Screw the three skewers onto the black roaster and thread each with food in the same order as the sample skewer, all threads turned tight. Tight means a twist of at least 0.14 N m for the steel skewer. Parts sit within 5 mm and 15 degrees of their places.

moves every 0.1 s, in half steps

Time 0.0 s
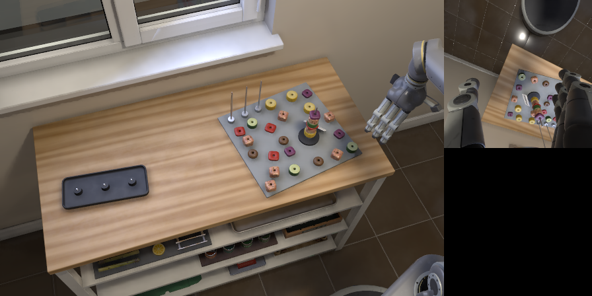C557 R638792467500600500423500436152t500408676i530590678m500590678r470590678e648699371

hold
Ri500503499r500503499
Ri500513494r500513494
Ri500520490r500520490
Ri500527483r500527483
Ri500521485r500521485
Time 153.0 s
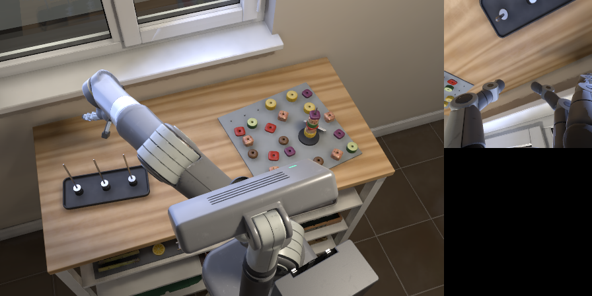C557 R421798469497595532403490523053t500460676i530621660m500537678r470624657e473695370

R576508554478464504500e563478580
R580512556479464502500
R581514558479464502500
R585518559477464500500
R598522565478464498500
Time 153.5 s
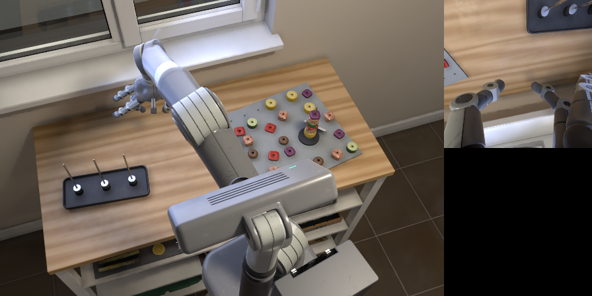C557 R445802484489599509401490490053t500460676i530621660m500537678r470624657e488694393

R607528569480466497500
R614532569484474498500e534538580
R613532565490486499500e532534565
R612532560496494499500
R615534557
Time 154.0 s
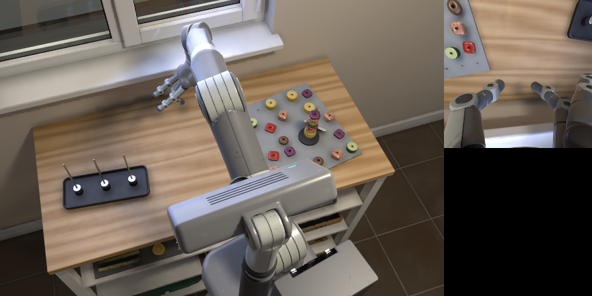C557 R476811502490599497404489474053t500460676i530621660m500537678r470624657e499703413

R615536557
R615538555
R616540553
R617538551e545538546
R618540547e546542544
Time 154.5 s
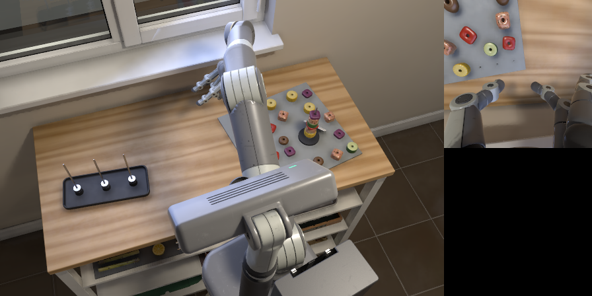C557 R506821515490599497404489474053t500460676i530621660m500537678r470624657e513712427

R616542545e552544544
R619542543e559548543
R613540540e558548537
R601536532e554546532
R585530524
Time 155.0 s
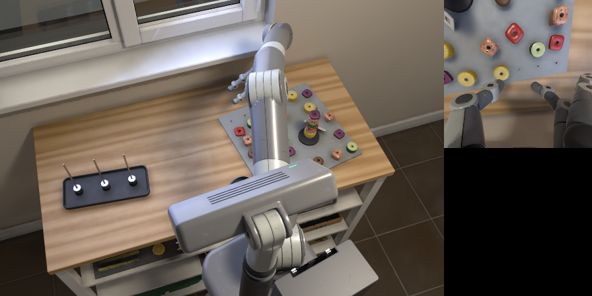C557 R538832526490599497404489474053t500460676i530621660m500537678r470624657e529726438

R560522515
R537514510
R515506504
R504500501
hold
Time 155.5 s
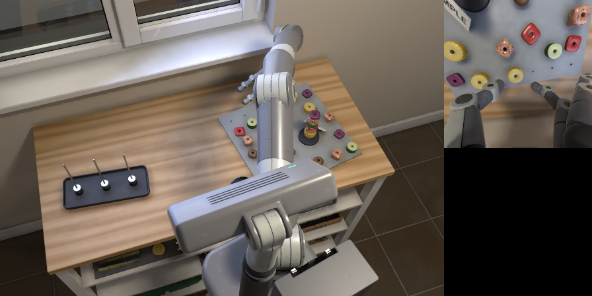C557 R547836528490599497404489474053t500460676i530621660m500537678r470624657e534730440

hold
R500516500
R500534500
R500548500
R499552502t500504500i500504497m500496500
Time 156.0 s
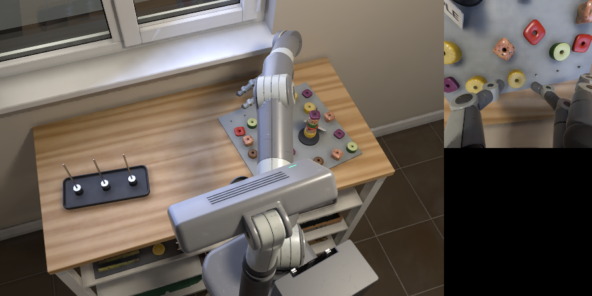C557 R547844528490599497404490474053t500461676i530621660m500537678r470624657e534734442

R500544500t500505500
R500528500m500496500
R500514500t500505500m500496500
Rt500505500m500496500
Rt500505500m500496500
Rt500501500m500499500
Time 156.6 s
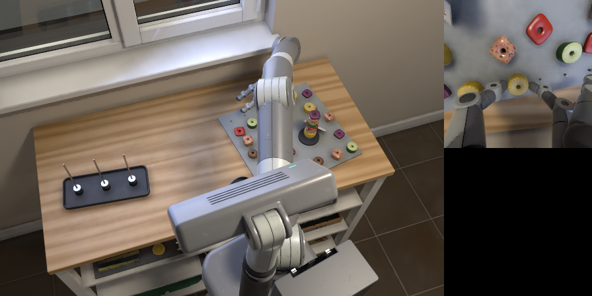C557 R547849528490599497404490474041t500467676i530625657m500532678r470624657e535738443

Rt500503499i500497502m500494499r500498502
Rt500506498i500493506m500490497r500493506
R500498500t500507498i500493506m500488497
R500486500t500508498i500492506m500488497r500492506
R496474499i500492506r500492506
R483472495i500492506r500492506
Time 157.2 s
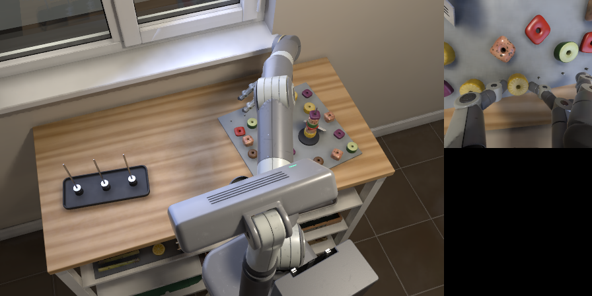C557 R547846528490599498404490474039t500468676i530614665m500530678r470615665e535736442

R465474490i500492505r500492505
R440470483i500492505r500492505
R419468477i500492505r500492505e448460479
R401464468i500492504r500492504
R390462461
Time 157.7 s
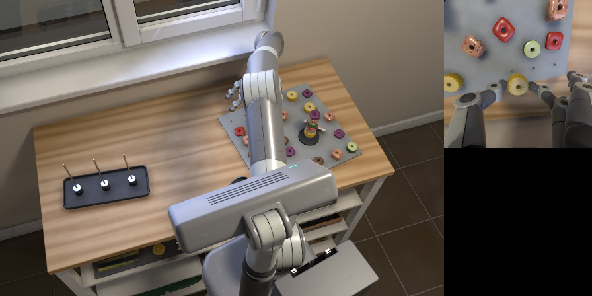C557 R528838523490599498404490474039t500468676i530602673m500530678r470602673e524725437

R388462456
R389464452i500496502r500495502
R389464450e443458457
R390464447e444462455
R393464443e449464453
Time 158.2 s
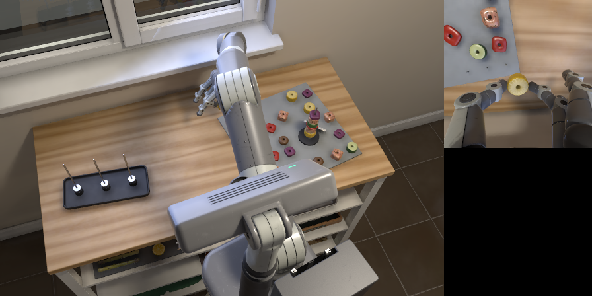C557 R497828510490599498404490474039t500468676i530595676m500530678r470595676e508711425

R394464441
R394464439
R397466438
R397466436
R398468434498498499500
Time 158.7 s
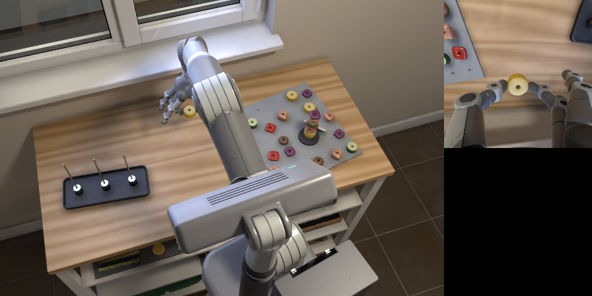C557 R470819495490599498404490474039t500468676i530595676m500530678r470595676e496702411

R399468430498492499500e463480452
R400468428498486501500e468482452
R402468427498482501500
R404468426500478500500
R405468424500474500500
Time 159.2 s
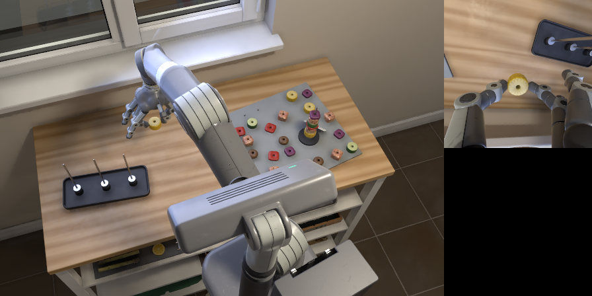C557 R442810476490599496408490463039t500468676i530595676m500530678r470595676e488697398

R406468420498472499500
R409470418498472499500
R411472417500472500500e475496464
R412472415499472502500e473500463
R413474416499476502500
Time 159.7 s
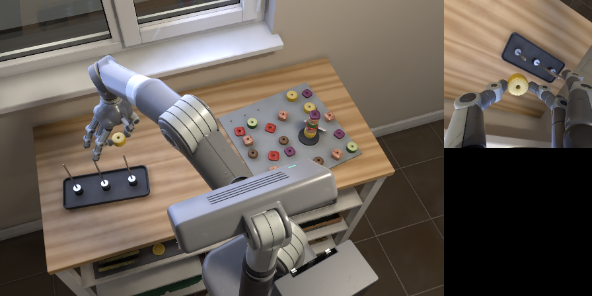C557 R413801451492599494423490437039t500468676i530595676m500530678r470595676e481696388

R425480427500482500500
R438484439498486499500
R454490456498490499500
R468496472500494500500
R483498485
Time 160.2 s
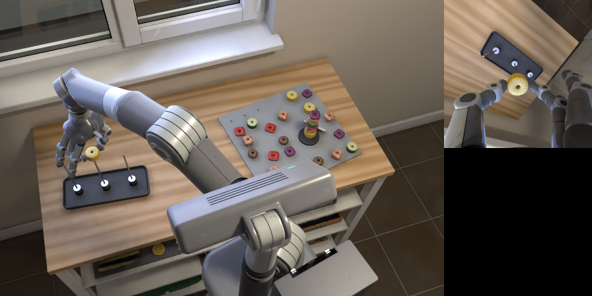C557 R398797437494600493431490429039t500468676i530595676m500530678r470595676e476698383

hold
R502498501499500502500
hold
R499502502
R501514502
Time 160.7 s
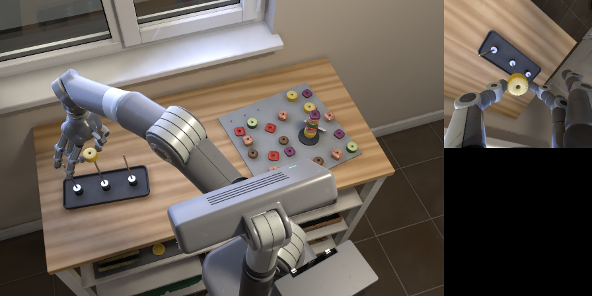C557 R396797436493599492431489428039t500468676i530595676m500530678r470595676e476698383

R503526503
R503532503
R501534502
R502536501
R500536500501500502500
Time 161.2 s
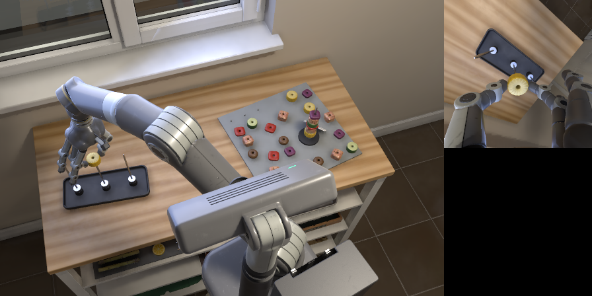C557 R397805436493599492431489428039t500468676i530595676m500530678r470595676e474700385

R501540498508500508500
R503544497515500514500e508482477
R504546495521500522500e513474468
R505548495524500527500e518470472
R505550495525500528500e520476481
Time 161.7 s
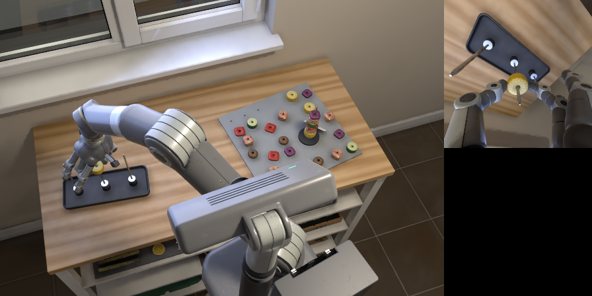C557 R397819436478597506433489427039t500468676i530595676m500530678r470595676e476696380

R505556497526500526500
R504562495524500525500
R503564497516500517500
R502564499508500508500t500507499m500491498
R500556500t500503499m500496499
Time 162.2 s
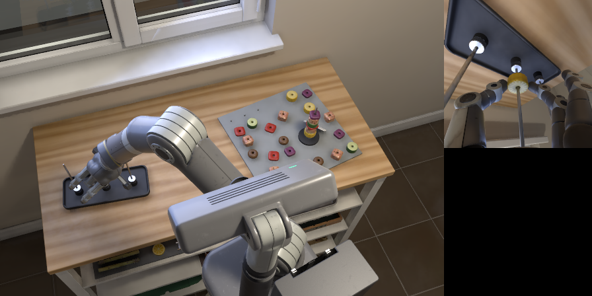C557 R398834436462590523434491426038t500468676i530595676m500530678r470595676e476698384

R501542498t500499500m500501500
R501524498t500498500m500502500
Rt500497500m500503500
Rt500496500m500504500
R502500501t500493500i500512494m500506500r500512494
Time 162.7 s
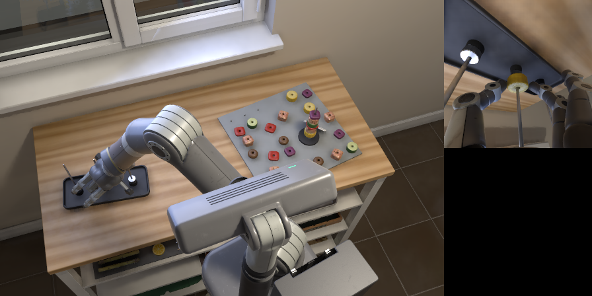C557 R398842435461589523434491425045t500464676i530595676m500533678r470595676e474701387

Ri500517491m500505500r500520489
R500498500i500516490r500520488
R500484500i500513491m500502500r500516489
R500464500i500512491r500511491
R502440501i500510492r500507494
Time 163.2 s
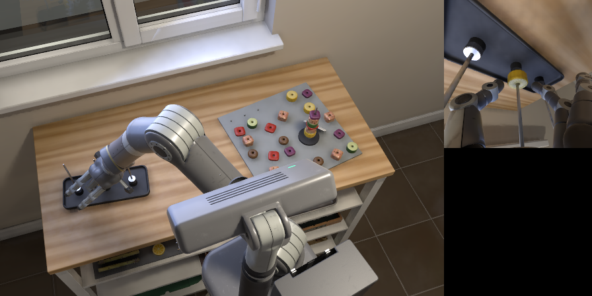C557 R398838435461589523434491425056t500459676i530618663m500539678r470621660e475699385

R502422501i500506494r500503497
R500412500i500503497r500503497
R500410500i500505496r500505496
R500412500i500503497r500503497e530466459
R500414500i500503497r500505496e527470462
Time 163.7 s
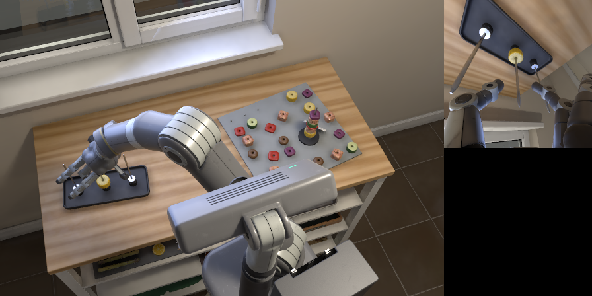C557 R398815435461589523434491425056t500459676i530623658m500539678r470621660e485688375

R499428502
R503450503499502498500
R516472511499506498500
R533488517499512498500
R557498526499522498500
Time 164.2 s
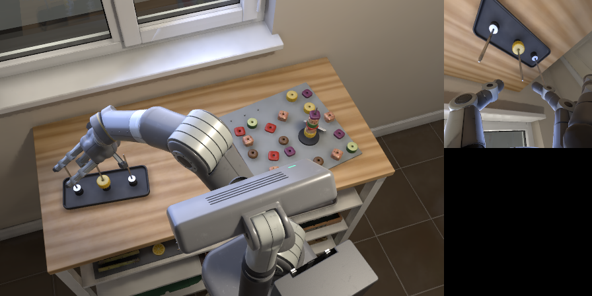C557 R402802437463590524431491429056t500459676i530624657m500539678r470623658e490683370

R579504538497532497500
R597508548495546496500
R610512553493558496500
R615514555491566495500e491502481
R617514557491572495500e480508484
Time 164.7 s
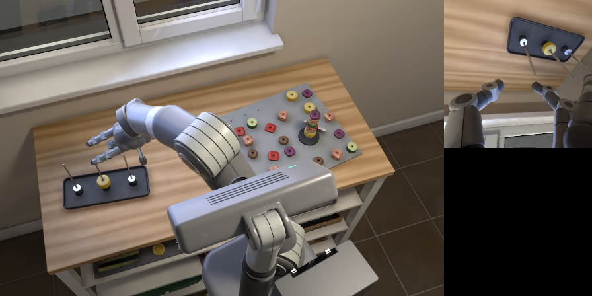C557 R430805450479592532406489469056t500459676i530624657m500539678r470623658e493681366

R614516559488576497500e472514494
R616516559488580499500
R614516559487584501500
R616516561489588501500
R616518561489588503500
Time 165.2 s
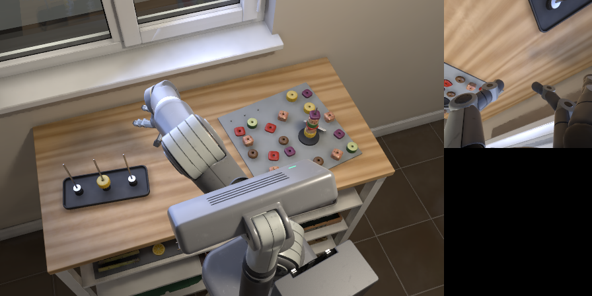C557 R460809464501596529408489539056t500459676i530624657m500539678r470623658e485686370

R616518559490588506500t500501500m500499500e465536551
R618518560492588508500t500503500i500499501m500496500r500500499e471538560
R616518559493586510500t500501500i500501500m500499500r500501499e481540569
R618520560497584512500r500503497e491542576
R620520560499582510500r500503497e500542581
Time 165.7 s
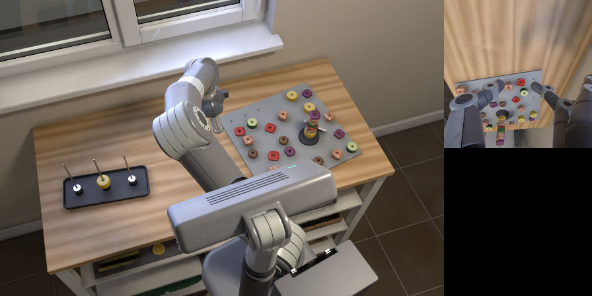C557 R496814482512598513479490597053t500460676i530625657m500537678r470621660e479697388

R619518558501578511500r500505496e510542584
R619520558501574511500e518544584
R617520557504568509500r500503497e526546584
R617520557506562510500e536546581
R619522558506556508500
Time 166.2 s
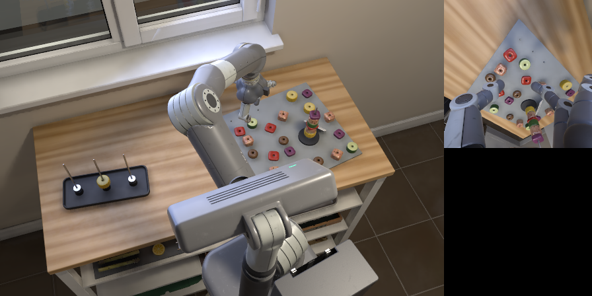C557 R526820496509599507543490590054t500460676i530624658m500538678r470625657e486710412

R619522558507548506500
R617524557505532504500
R617524556504516501500
R617526557502506501500e577550565
R613528556e581554558
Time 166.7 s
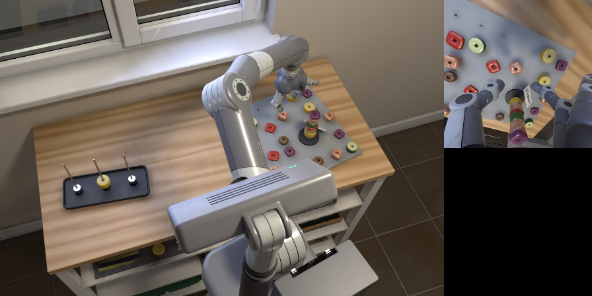C557 R559826512507600506570490570054t500460676i530624658m500538678r470625657e505724432

R602530551e580552547
R588528543504498499500
R562524532
R538522521
R518514511
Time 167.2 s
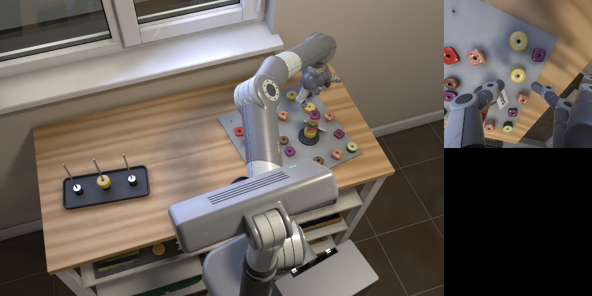C557 R584835523507600507570490570054t500460676i530624658m500538678r470625657e524737442

hold
hold
hold
hold
R500516500
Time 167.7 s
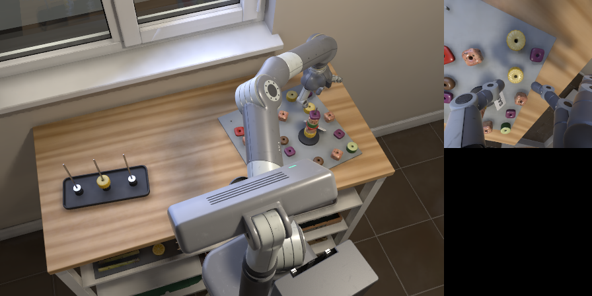C557 R585836524507599508570490571054t500460676i530624658m500538678r470625657e524737442

R500534500
R500548500
R502552501t500504500m500496500
R502544501t500505500
R500530500m500495500
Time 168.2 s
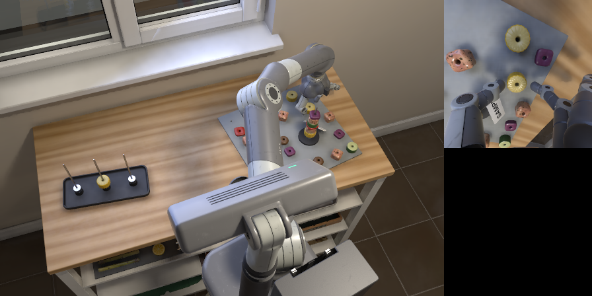C557 R585846524507599507570490571051t500462676i530624658m500536678r470625657e525743444

R498514499t500505500m500495500
Rt500505500m500496500
R500500500t500505500m500496500
Rt500501500m500499500
Rt500502499i500499500m500494499r500498502
Rt500505498i500496504m500490497r500493506
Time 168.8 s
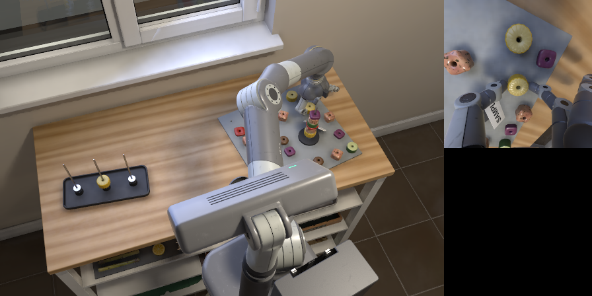C557 R585849524507599508570489571041t500467676i530623659m500531678r470624657e525744444

Rt500507498i500492506m500488497r500493506
R500488500i500492506r500492506
R498474499t500508498i500492506m500489497r500492506
R484468491i500492505r500492506
R466472480i500492505r500492505e462474487
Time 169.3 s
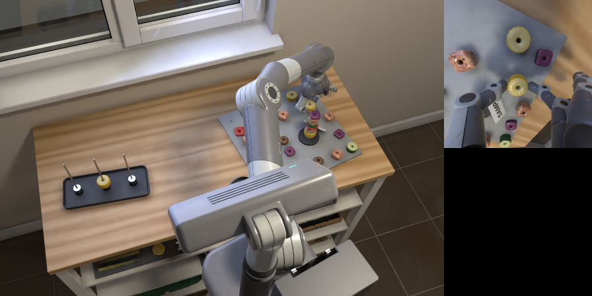C557 R584846523507599508570489571038t500467675i530612667m500529678r470614666e524740443

R442470471i500492505r500492505
R422466460i500492505r500492505
R406460451498502499500r500492505
R395460444r500493504
R389462442498504499500e411450440
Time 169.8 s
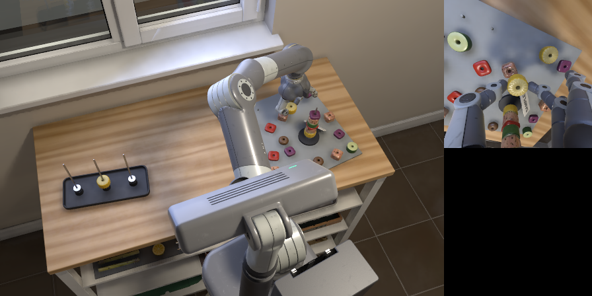C557 R564836513507599508571489570038t500468675i530600674m500529678r470601674e504726432

R388462442498508499500e411458434
R388462442498510499500e418464429
R389464442498512501500
R389464442498514501500
R388464442496516499500
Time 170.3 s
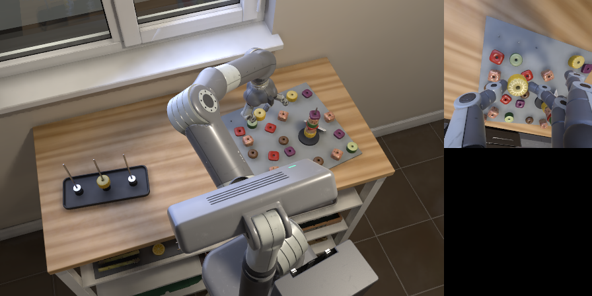C557 R530825496508599508577489562038t500468675i530600675m500529678r470599675e481714412

R388466442496516499500e436486418
R387466444498516501500e440490417
R387466444498516501500
R388466442498516499500
R388468442498518499500
